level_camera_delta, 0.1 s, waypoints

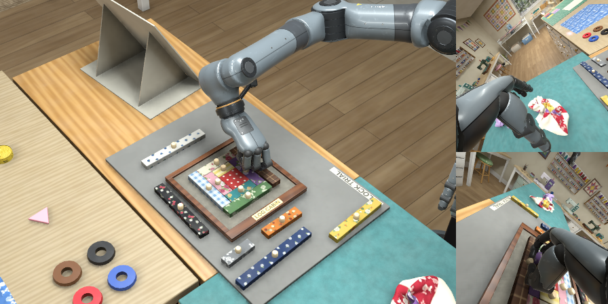R 56 1077 1039, 3 100 -7, 56 -7 -83, 2, tips 17 32 108, 25 55 109, 6 44 66, -13 42 59. L 403 827 753, 0 100 0, 58 0 81, 96, tips 17 13 122, 29 -106 123, 6 -107 125, -18 -107 121. Camera 1114, 0 70 71, 100 0 0

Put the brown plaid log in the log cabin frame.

R500502500500500500498i500500500m500500501r500500500 L500500500
